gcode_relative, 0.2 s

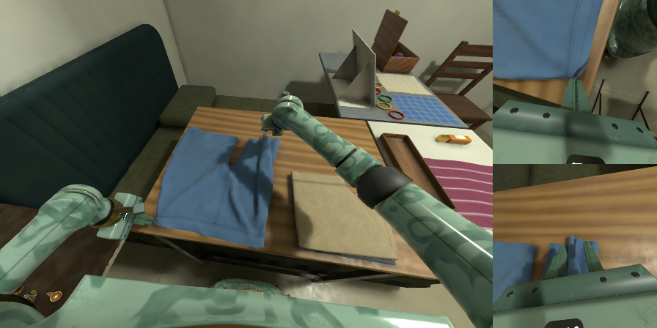R 691 -48 881, 59 13 -79, 15 -99 -4, 33. L 300 335 809, 21 -18 -96, -97 5 -22, 2. Base. Camera 155 7 1330, 61 6 -79, 9 -100 0

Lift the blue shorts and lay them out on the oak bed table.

T1 G91 G1 X9.6 Y7.2 Z-16.6 A0.9 B-1.0 C1.2 S27.8
T2 G91 G1 X0.0 Y0.0 Z0.0 A0.0 B0.0 C0.0 S1.2
